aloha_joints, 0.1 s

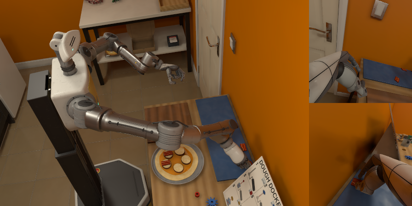R joints 76 52 -99 63 -130 61 -35, 788 -445 37, 50 1 -87, 7 -100 3, 5, tips 16 35 134, 17 66 135, 7 47 78, -11 43 69. L joints 34 64 -58 123 14 -36 120, 612 147 134, 16 -75 -64, -98 -21 0, 17, tips 16 -27 123, 18 -74 124, 7 -47 80, -11 -43 71. Torso joints 776. Base. Camera 295 -1196 1330, 8 71 -70, 97 -22 -12
[0.596, 1.110, -1.021, 2.151, 0.241, -0.636, 2.101, 0.17, 0.016, -0.027, 0.123, 0.018, -0.074, 0.124, 0.007, -0.047, 0.080, -0.011, -0.043, 0.071, 1.333, 0.916, -1.734, 1.092, -2.267, 1.068, -0.607, 0.05, 0.016, 0.035, 0.134, 0.017, 0.066, 0.135, 0.007, 0.047, 0.078, -0.011, 0.043, 0.069, 0.776, 0.000, 0.000, 0.000]

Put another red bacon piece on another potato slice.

[0.597, 1.110, -1.021, 2.150, 0.242, -0.635, 2.101, 0.16, 0.016, -0.027, 0.123, 0.017, -0.074, 0.124, 0.006, -0.047, 0.080, -0.011, -0.043, 0.071, 1.326, 0.892, -1.728, 1.046, -2.261, 1.055, -0.626, 0.05, 0.016, 0.035, 0.134, 0.017, 0.066, 0.135, 0.007, 0.047, 0.078, -0.011, 0.043, 0.069, 0.776, 0.000, 0.000, 0.000]
